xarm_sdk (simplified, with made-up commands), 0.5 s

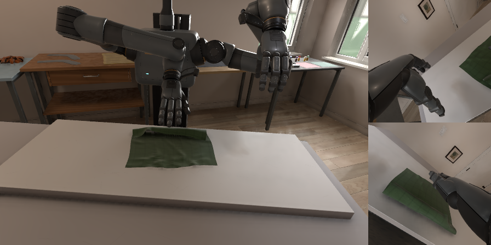R 428 96 84, 16 3 -99, 98 8 16, 28, tips 59 103 74, 33 142 96, 6 153 102, -22 143 98. L 458 353 254, 0 0 -100, -100 0 0, 96, tips 17 13 122, 29 -106 123, 6 -107 125, -18 -107 121. Camera 1077 179 434, -87 -7 -48, -10 99 4
right.set_servo_cartesian([428.0, 95.9, 83.6, 170.5, -0.8, 94.5])
right.set_gripper_position(250)
right.move_thumb(58.8, 102.8, 73.8)
right.move_index(33.3, 142.2, 96.3)
right.move_middle(5.6, 152.8, 101.8)
right.move_ring(-21.8, 143.4, 97.7)
left.set_servo_cartesian([457.7, 352.5, 253.6, 180.0, 0.0, -90.0])
left.set_gripper_position(850)
left.move_thumb(16.8, 12.6, 122.0)
left.move_index(29.1, -106.0, 123.5)
left.move_middle(5.6, -106.9, 124.6)
left.move_ring(-18.0, -107.0, 121.0)

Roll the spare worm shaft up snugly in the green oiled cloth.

right.set_servo_cartesian([366.0, 107.5, 15.7, 158.8, -5.0, 93.8])
right.set_gripper_position(246)
right.move_thumb(57.8, 103.3, 74.1)
right.move_index(33.4, 142.3, 96.2)
right.move_middle(5.6, 153.1, 101.5)
right.move_ring(-22.2, 144.2, 96.6)
left.set_servo_cartesian([457.4, 352.8, 253.6, 180.0, 0.0, -90.0])
